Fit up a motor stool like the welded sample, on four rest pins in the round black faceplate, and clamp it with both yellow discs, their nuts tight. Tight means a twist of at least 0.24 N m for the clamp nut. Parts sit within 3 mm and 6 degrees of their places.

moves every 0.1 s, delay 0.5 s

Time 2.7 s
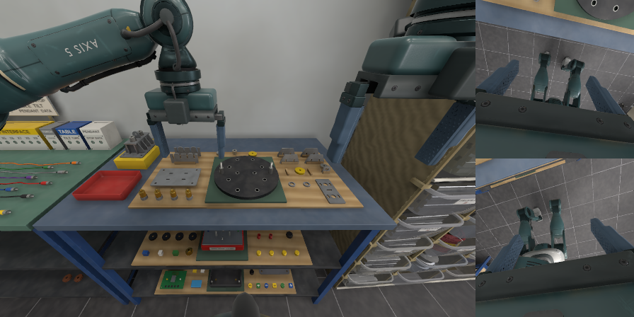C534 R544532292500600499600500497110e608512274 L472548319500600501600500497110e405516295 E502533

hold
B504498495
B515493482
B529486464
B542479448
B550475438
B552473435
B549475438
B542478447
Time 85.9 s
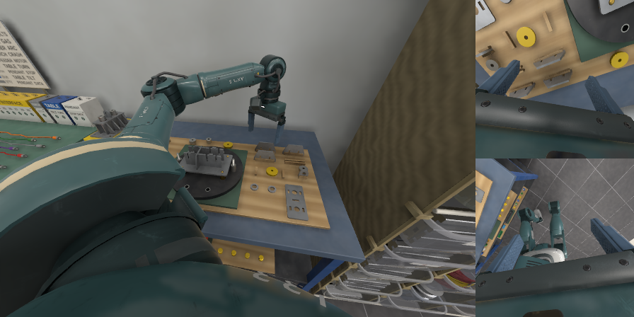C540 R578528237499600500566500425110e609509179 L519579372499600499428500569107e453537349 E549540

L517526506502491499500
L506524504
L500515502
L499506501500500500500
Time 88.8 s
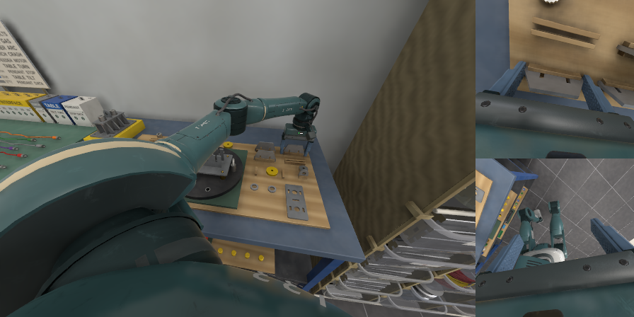C540 R578528237499600499566500425110e609509179 L556606383500600500401500515089e491547345 E549540

hold
L495488499500502500500
L488478496500506500500
L471475491500515499500
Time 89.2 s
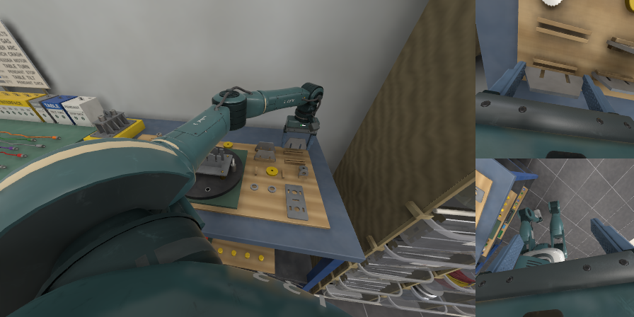C540 R578528237499600500566500425110e609509179 L556599383500600500401500515089e491544345 E549540

L456480485499523500500
L445483483499528500500
L443484481499530500500
L442484481499531500500
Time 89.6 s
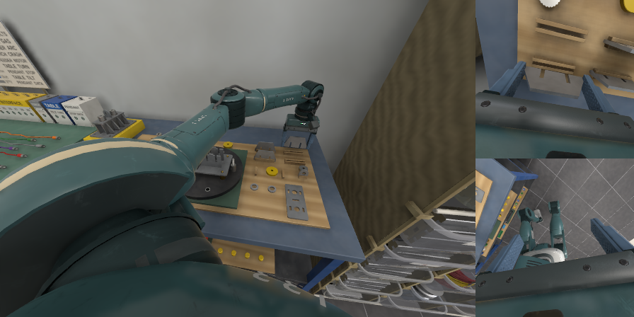C540 R578528237499600499566500425110e608509179 L554596383500600500402500517089e490543345 E549540

L443484481499530501500
L443485482499530501500
L443485481499531501500
L442485481499531500500
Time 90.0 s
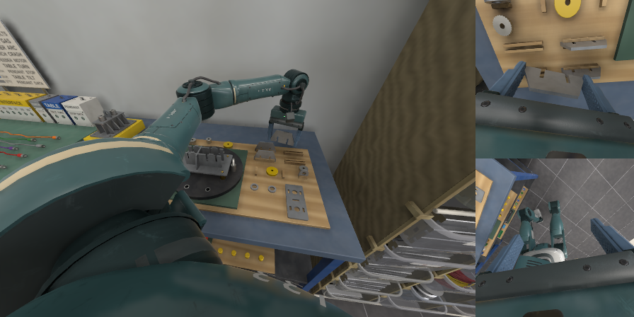C540 R578528237499600500566500425110e609509179 L539589377500600501410500544089e469540350 E549540

L442484482499530500500
L442484482499530501500
L443485482499530501500
L446488482499529500500
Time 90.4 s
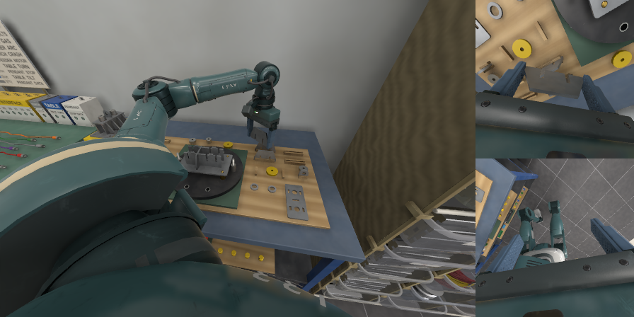C540 R578528237499600500566500425110e609509179 L512582369500600501442499581089e444539348 E549540

L451494484499527500500
L467509489499518500500
Re500500501 L483522495500509501500e484507484
L494522499500503501500
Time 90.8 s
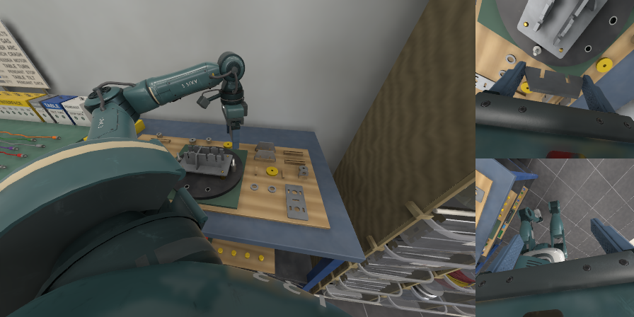C540 R578528237499600500566500425110e609509179 L489576361500600501482499598089e422540339 E549540

L499514500
L500507499
L500503499
hold
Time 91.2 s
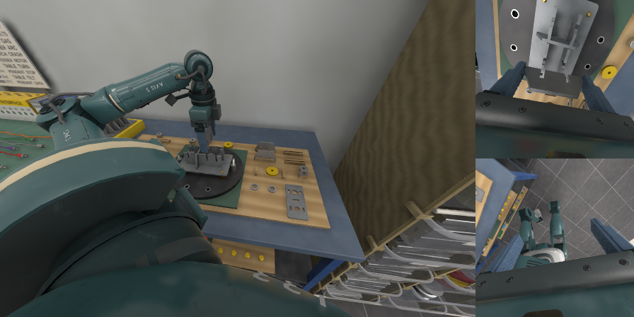C540 R578528237499600500566500425110e609509179 L472575355501600500512500599089e407542326 E549540

hold
hold
L500500501
L500500501501501500500
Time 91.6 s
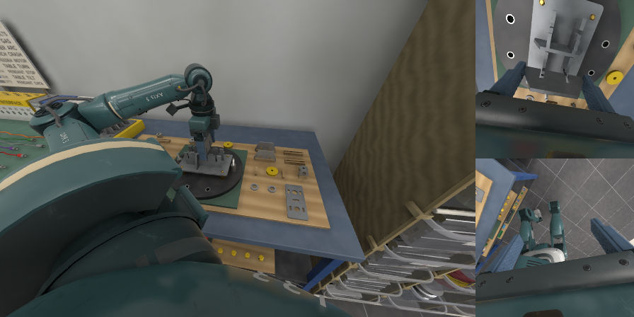C540 R578528237499600500566500425110e609509179 L471582355500600500515500599089e405544324 E549540

L500502501
L500503500
hold
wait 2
L500504500
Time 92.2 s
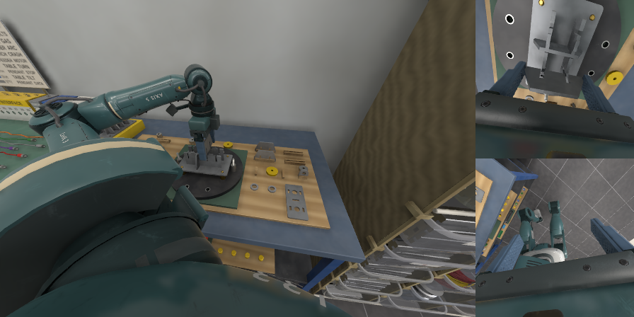C540 R578528237499600500566500425110e609509179 L471582355500600501515499599089e405544324 E549540

L500509500
L500511500
L500509500
L500506500
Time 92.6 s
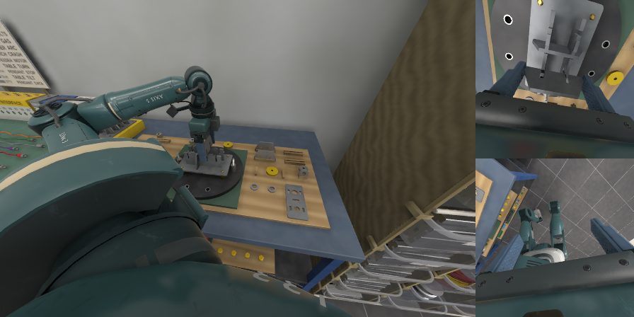C540 R578528237499600500566500425110e609509179 L471583355500600501515499599089e404544323 E549540

L500504500
hold
hold
hold
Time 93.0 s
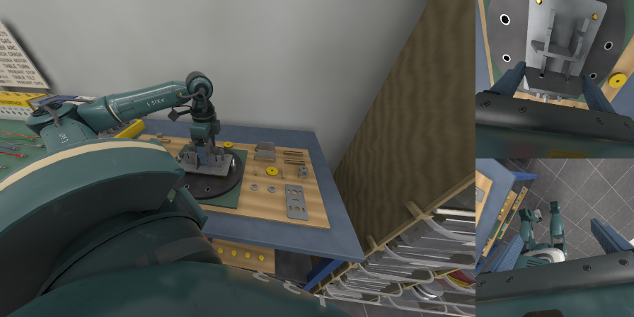C540 R578528237499600500566500425110e609509179 L471587355500600501515499599089e404544323 E549540

L500500499500499500500
L500501499
L500502500
L500502500
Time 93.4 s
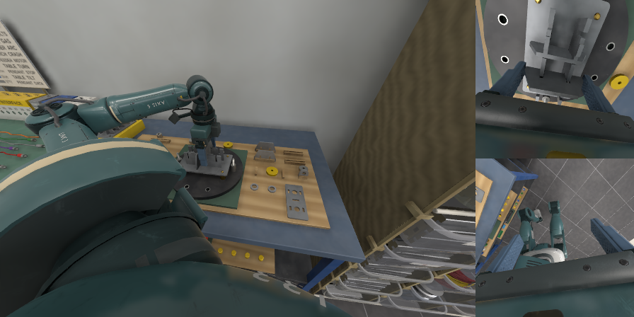C540 R578528237499600500566500425110e609509179 L471588355500600501515499599089e404544323 E549540

hold
L499501499
hold
hold
hold
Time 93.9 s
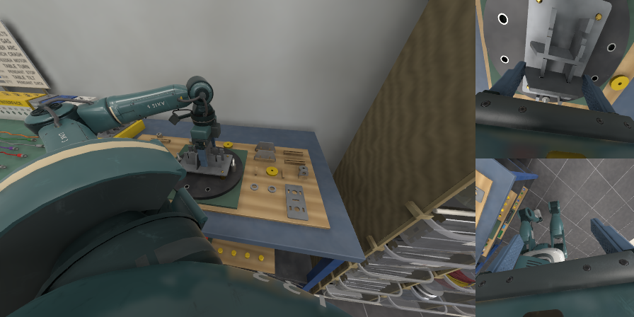C540 R578528237499600500566500425110e609509179 L471589355500600501515499599089e404544323 E549540

L500505500
L500510500
L500512500
L500510500
L500508500
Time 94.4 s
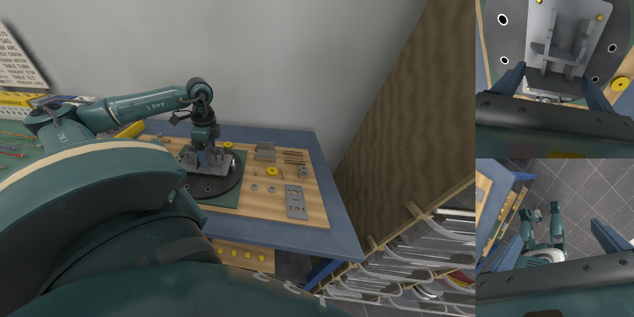C540 R578528237499600500566500425110e609509179 L471589355500600501515499599089e403544322 E549540

L500505500
hold
hold
L500501500499500500514
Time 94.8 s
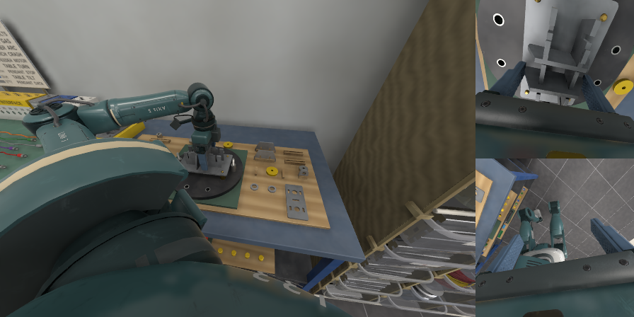C540 R578528237499600500566500425110e609509179 L471593355500600501515499599089e403544322 E549540

L500501500499500500510
hold
hold
hold
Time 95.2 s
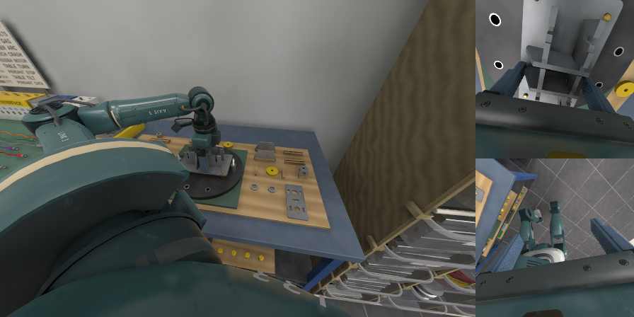C540 R578528237499600500566500425110e609509179 L471595355500600501515499599089e403543322 E549540

hold
L500489500
L500476500
L501464500
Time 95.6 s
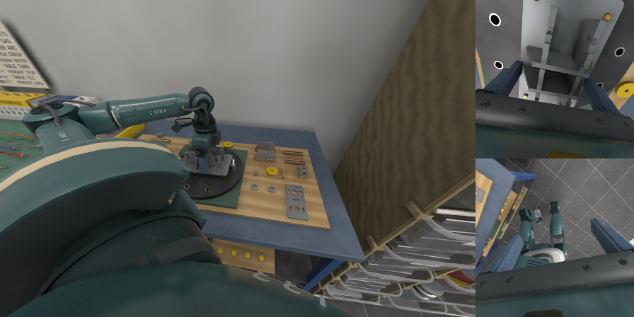C540 R578528237499600500566500425110e609509179 L471595355500600500515500599099e403543322 E549540

L501460500
L500465501
L500476500
L500487500
hold
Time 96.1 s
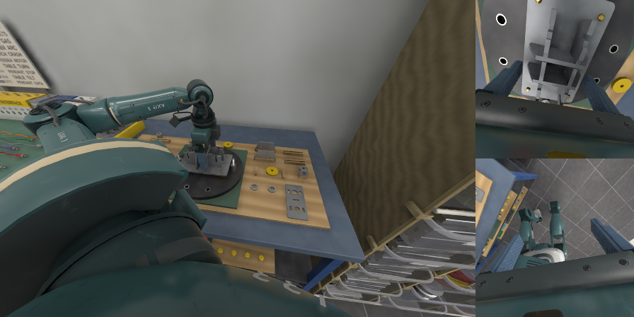C540 R578528237499600500566500425110e609509179 L471591355500600501515499599099e404543322 E549540

hold
hold
hold
B499501500
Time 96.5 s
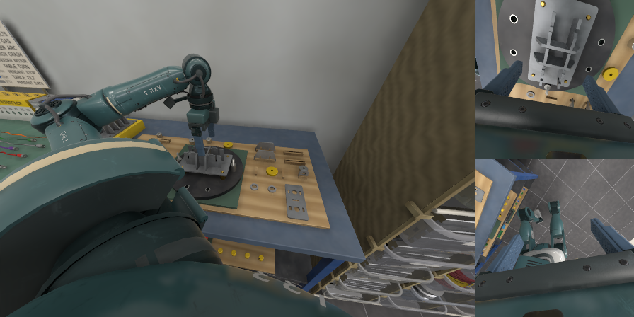C540 R578528237499600500566500425110e609509179 L471576355500600501515499599099e405543324 E549540

B495505500
B489513501
B481521501
B476527501
B474529500
L500500500 B476527500
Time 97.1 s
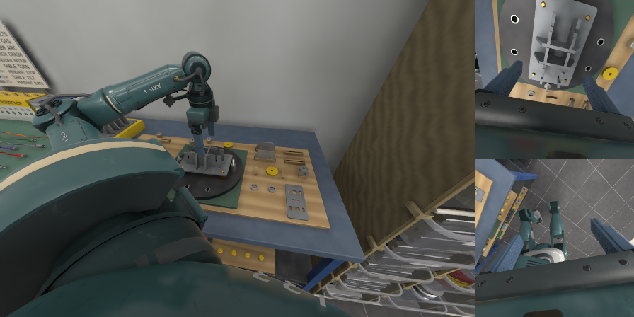C540 R578528237499600500566500425110e609509179 L471576355500600501515500599099e406543325 E549540

B481522500
B488513501
hold
hold
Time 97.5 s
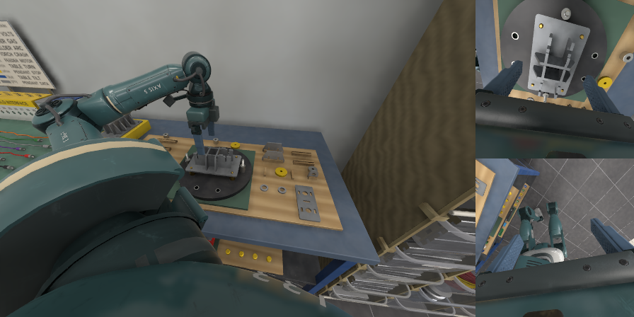C540 R578528237499600500566500425110e609509179 L471576355500600501515500599099e406543325 E549540

hold
hold
hold
hold
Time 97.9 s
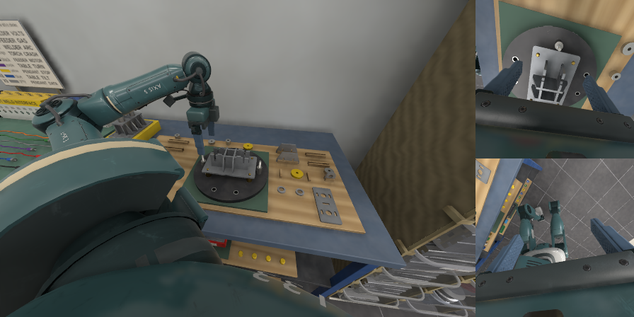C540 R578528237500600499566500425110e609509179 L471576355500600500515500599099e406543325 E549540

hold
L513501503500492500500
L528503506500484500505
L543504509500475500500
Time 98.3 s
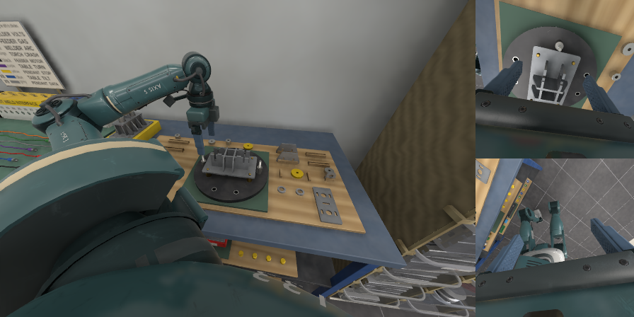C540 R578528237499600500566500425110e609509179 L471576355500600501515500599099e406543325 E549540

L553505511500469500500
L559505512500465500500
L561506512500464500500
L561506512501464500500
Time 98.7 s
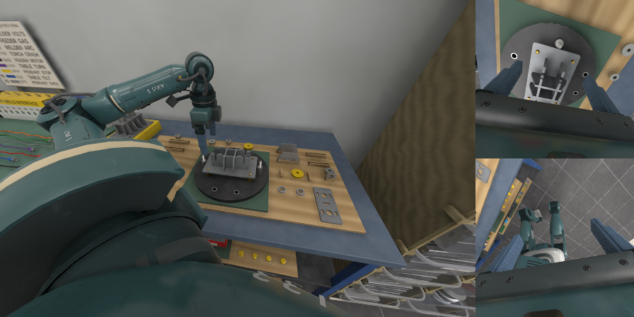C540 R578528237499600500566500425110e609509179 L473576355500600501511499599099e407543326 E549540

L561506512501464500500e557495520
L561505513501463500505e557493515
L562505513501463500504e560496511
L561505513501464500500e561497506
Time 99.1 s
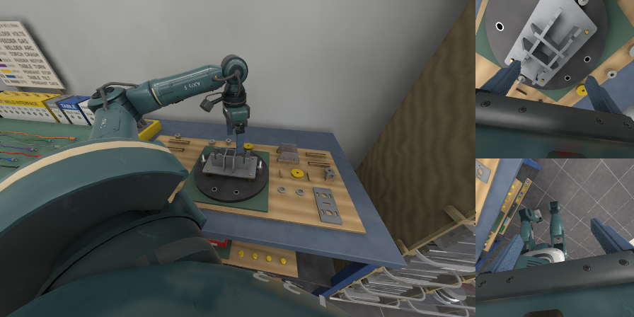C540 R578528237499600500566500425110e609509179 L493578360500600500469500595104e423541339 E549540

L558507512501466499500e557498501
L548513510501471499500e548503498
L535520508501479500500
L519525505501488499500
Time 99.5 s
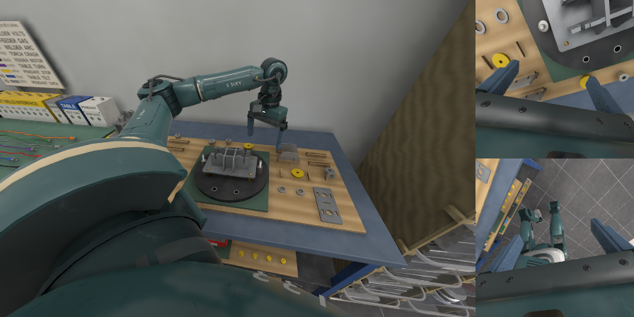C540 R578527237500600500566500425110e609509179 L522580366499600500421500562109e447538348 E549540

L506524503
L499514501
hold
L499500500
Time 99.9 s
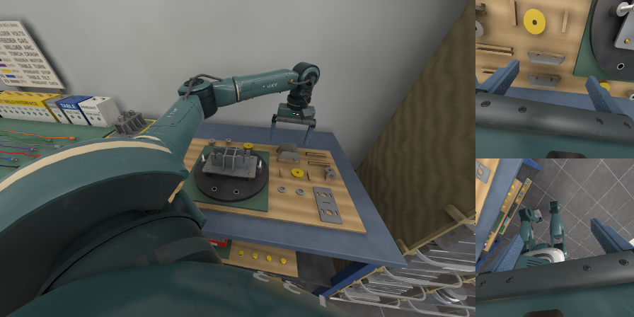C540 R578528237499600500566500425110e608509179 L544584370499600499402499521108e471539350 E549540

hold
hold
hold
L501500500
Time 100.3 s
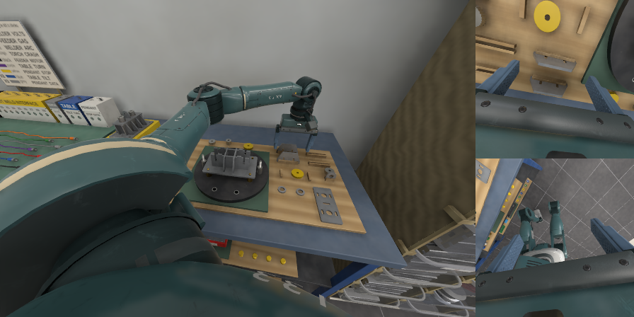C540 R578528237499600499566500425110e609509179 L547592371500600500401500514108e476542349 E549540

hold
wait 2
L500510498500500501491
L500521496499501501500
L500529497
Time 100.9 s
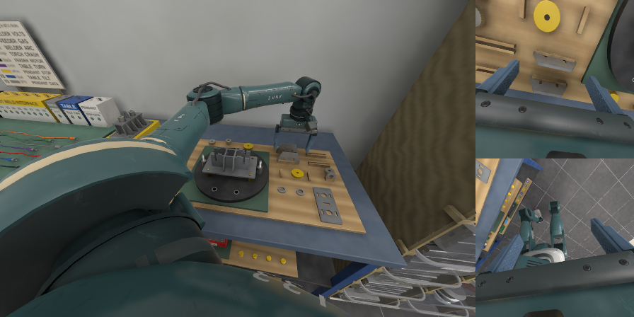C540 R578528237499600500566500425110e609509179 L547592371500600500401500515108e475542349 E549540

L499530499
L499525500
L500518500
L500509500
L500503500
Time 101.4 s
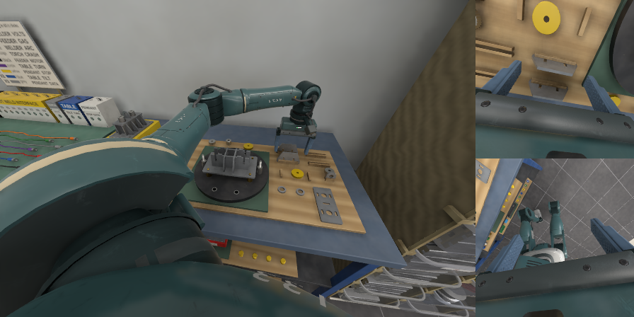C540 R578528237499600500566500425110e609509179 L547596370499600500401499515099e476544349 E549540

hold
L500500500500500500480
hold
hold
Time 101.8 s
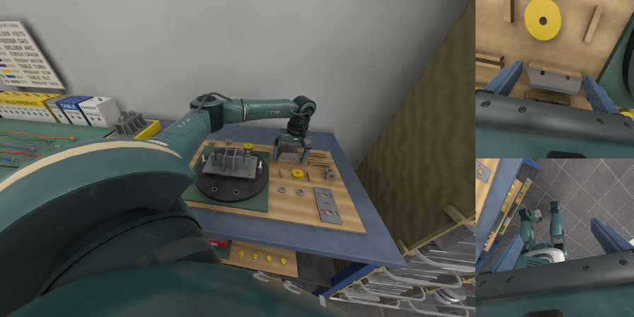C540 R578528237499600500566500425110e609509179 L547607370499600499401500515099e476549349 E549540

hold
hold
hold
L500491500
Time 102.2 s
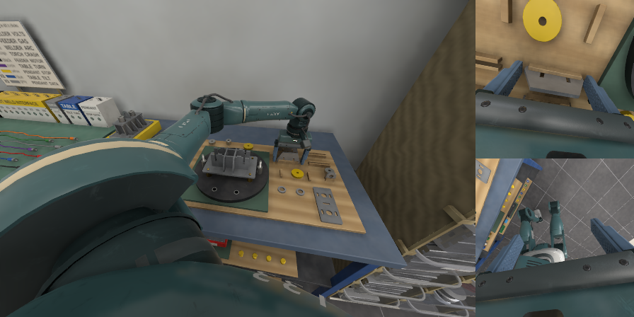C540 R578528237499600500566500425110e609509179 L547608370499600499401500515095e476549349 E549540

L500482500
L501477500
L500480500
L500488500
hold
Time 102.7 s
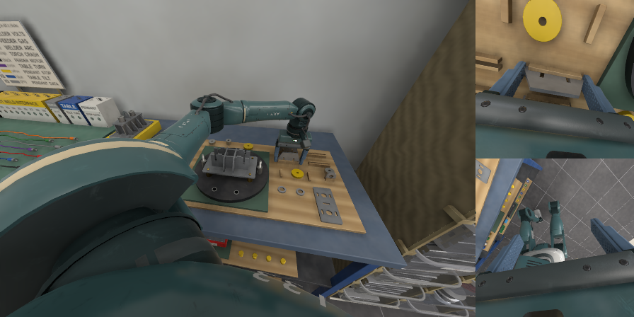C540 R578528237499600500566500425110e609509179 L547607370499600499401499515089e476549349 E549540

hold
hold
hold
L493491498500505500500
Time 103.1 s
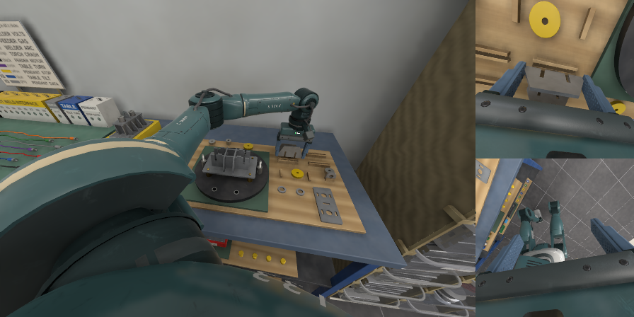C540 R578528237499600500566500425110e609509179 L547599370499600499401500515089e475546349 E549540

L483481496500511500500
L467475493500521499500
L455476491500529500500
L447476489500534500500
L445475488499536501500
L444475488499537501500
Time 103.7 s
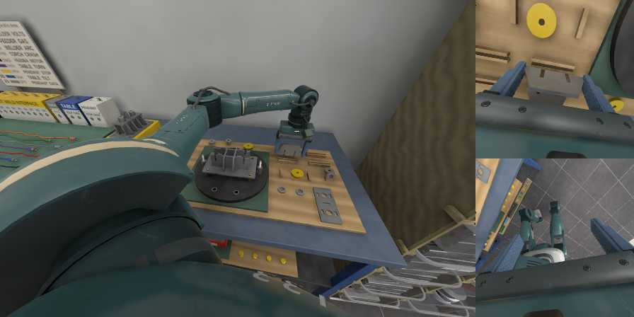C540 R578528237499600499566500425110e609509179 L545597369499600500402499520089e474545349 E549540

L444475488499537501500
L443476488499537500500
L443476488499537500500
L444475488500536501500
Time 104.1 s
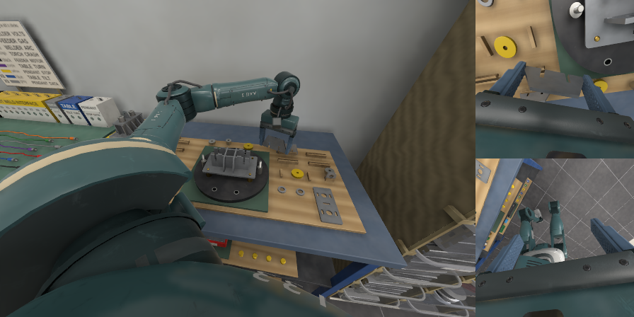C540 R578528237499600499566500425110e609509179 L526587365500600501419499558089e457542350 E549540

L446477488500535501500
L452489490500532501500
L462504492499525501500
L478519496499515501500
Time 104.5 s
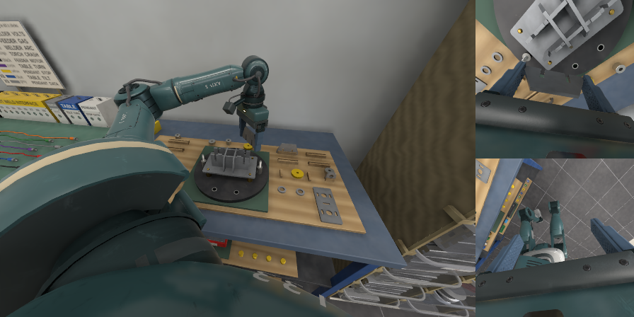C540 R578528237499600500566500425110e609509179 L503577360500600501460499592089e435540345 E549540

L492527498
L499524500
L500515500
L500507500
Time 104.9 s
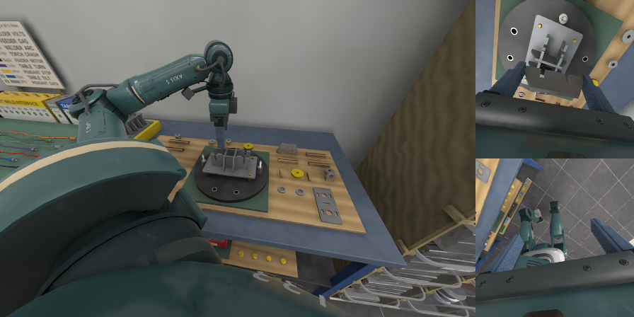C540 R578528237499600500566500425110e609509179 L482571355499600502506498600089e417541335 E549540

hold
L500500500
hold
hold
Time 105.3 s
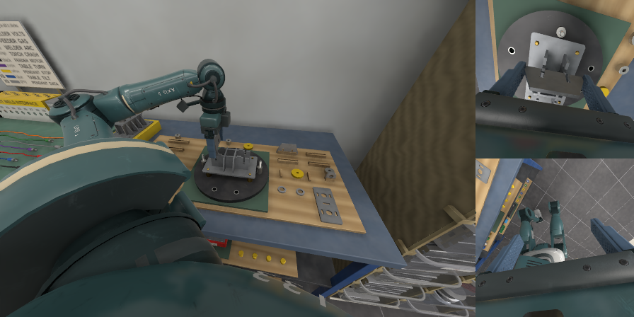C540 R578528237499600500566500425110e609509179 L478579355498600501515499599089e410542330 E549540

L500501500
L500503500
L500504500
L500504500
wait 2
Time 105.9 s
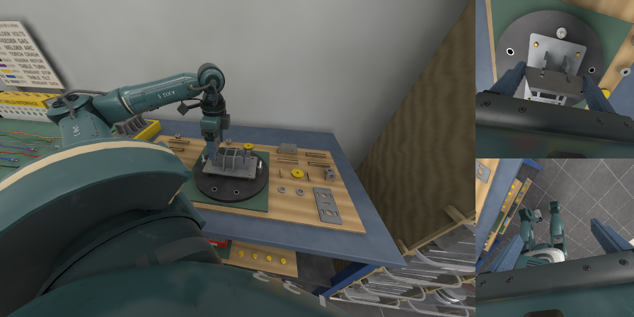C540 R578528237499600500566500425110e609509179 L478581355499600501515499599089e410542329 E549540

hold
L500504500
L500509500
L500511500
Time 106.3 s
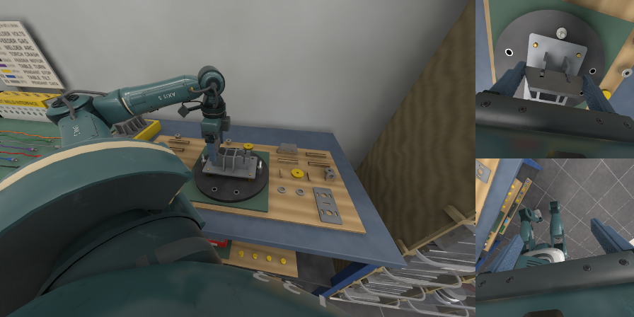C540 R578528237499600500566500425110e609509179 L478583355499600501515499599089e410542329 E549540

L500509500
L500506500
L500504500
hold
hold
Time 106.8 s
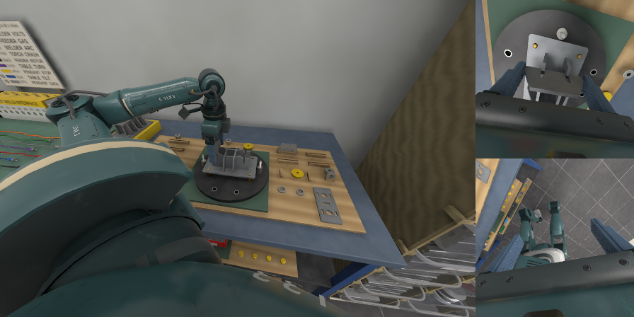C540 R578528237499600500566500425110e609509179 L478585355498600501515499599089e410542329 E549540

hold
L500500500501500499500
L500501500
L500502500
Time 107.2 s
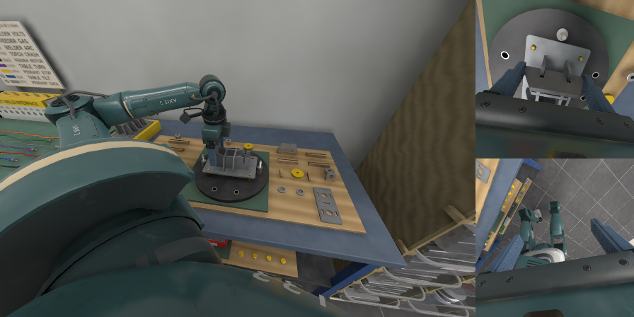C540 R578528237499600500566500425110e609509179 L478588355499600501515499599089e409542328 E549540

L500502500
hold
L499501499
hold
L499501500
